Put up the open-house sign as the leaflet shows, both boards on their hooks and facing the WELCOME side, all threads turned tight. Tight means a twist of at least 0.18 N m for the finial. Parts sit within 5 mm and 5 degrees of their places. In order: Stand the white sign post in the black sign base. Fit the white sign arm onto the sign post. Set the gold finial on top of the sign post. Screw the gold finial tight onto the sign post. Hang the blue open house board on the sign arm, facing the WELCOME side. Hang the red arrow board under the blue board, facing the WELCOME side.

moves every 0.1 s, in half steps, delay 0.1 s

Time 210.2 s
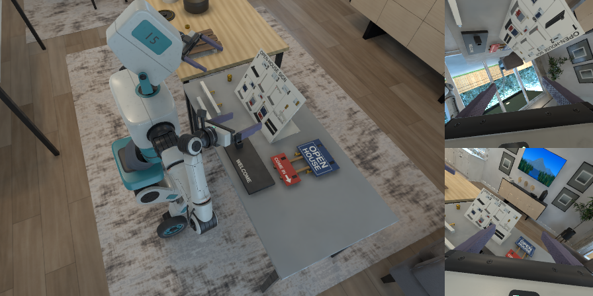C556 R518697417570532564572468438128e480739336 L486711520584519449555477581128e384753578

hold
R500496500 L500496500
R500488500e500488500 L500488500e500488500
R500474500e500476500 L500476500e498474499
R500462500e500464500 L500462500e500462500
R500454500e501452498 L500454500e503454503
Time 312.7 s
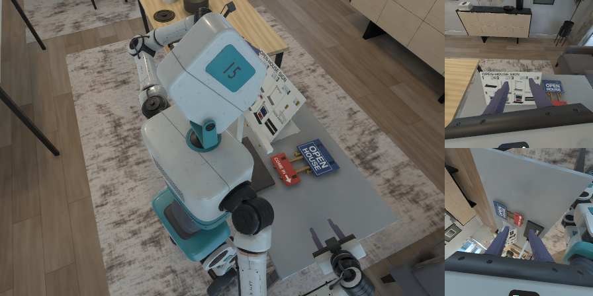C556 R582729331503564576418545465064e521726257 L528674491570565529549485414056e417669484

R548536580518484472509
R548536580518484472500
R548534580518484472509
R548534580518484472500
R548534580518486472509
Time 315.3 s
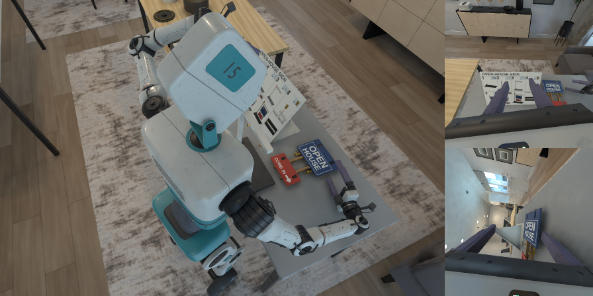C556 R622774407488513598501599488128e563741319 L528674491570565529549485414056e417669484

R496512528
R495512538
R497510541
R495506538498500499500
R496504534
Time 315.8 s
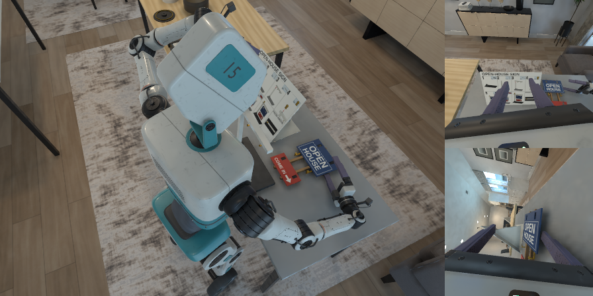C556 R621776416488512598501599488128e564740326 L528674491570565529549485414056e417669484

R498502530
R497502526
R498502516
R498502508
hold
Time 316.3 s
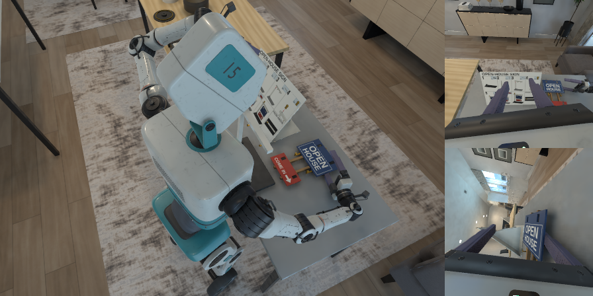C556 R621776422488513598502599487127e565739329 L528674491570565529549485414056e417669484

R499502502500500500460
R499502502500500500460
R500502500502500501460
hold
hold
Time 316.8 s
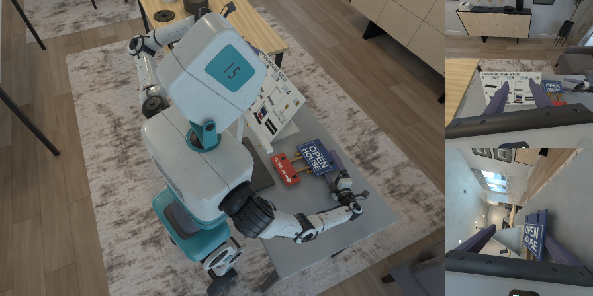C556 R620777422488513598501599487116e565739329 L528674491570565529549485414056e417669484

R500498500500500500460
R500498500500500500460
R500500500500500500460
R500500500500500500460
R500498500500500500473
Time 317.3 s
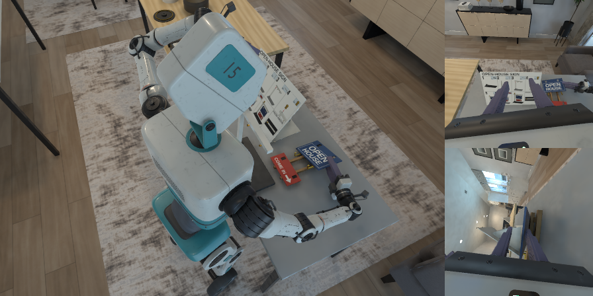C556 R620777422488513598501599487018e565739329 L528674491570565529549485414056e417669484

hold
hold
hold
hold
R500480500e487510496
R500456500501500498500e479518488
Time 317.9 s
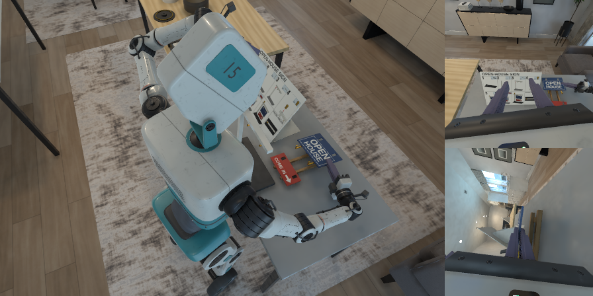C556 R620776422488513598501599487004e564740329 L528674491570565529549485414056e417669484

R492434500504500495500
R482424497507498490500
R465440492510496480500
R451464490512494472500
R443480488514492466500
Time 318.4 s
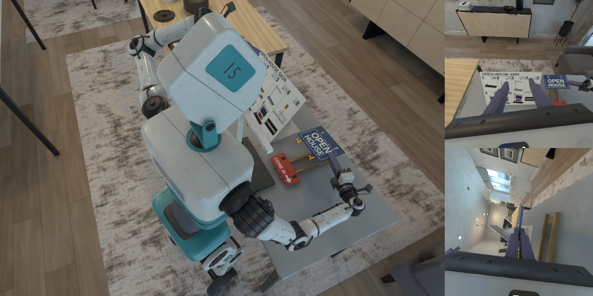C556 R615761421488511599514599490004e555746321 L528674491570565529549485414056e417669484

R443484488514490465500
R443486488514492466500
R443486488514492466500
R443486488514492466500e457516492
R443488488514492466500
